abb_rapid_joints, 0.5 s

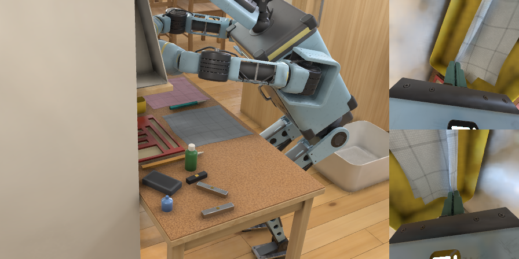R joints 132 27 -97 70 -112 64 -63, 767 -197 58, 58 -4 -81, 75 40 52, 2. L joints 139 5 -108 68 -105 64 3, 718 5 59, 58 0 -82, -75 -40 -53, 2. Torso joints 253. Base. Camera 845 1503 796, -25 -83 -50, -96 26 4
T_ROB_R: MoveAbsJ [132.2,26.7,-97.2,69.9,-111.7,64.2,-63.2], vmax, fine, tool0;
T_ROB_R: g_MoveTo 2.2;
T_ROB_L: MoveAbsJ [139.1,5.0,-107.9,67.8,-105.0,64.0,3.1], vmax, fine, tool0;
T_ROB_L: g_MoveTo 2.0;
Set_torso [252.8];
Set_base [0.0,0.0,0.0];

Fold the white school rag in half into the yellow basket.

T_ROB_R: MoveAbsJ [128.9,21.5,-97.1,59.5,-111.6,60.3,-67.3], vmax, fine, tool0;
T_ROB_R: g_MoveTo 0.0;
T_ROB_L: MoveAbsJ [135.1,2.9,-108.4,59.6,-105.5,60.5,-1.5], vmax, fine, tool0;
T_ROB_L: g_MoveTo 0.0;
Set_base [0.0,0.2,0.0];
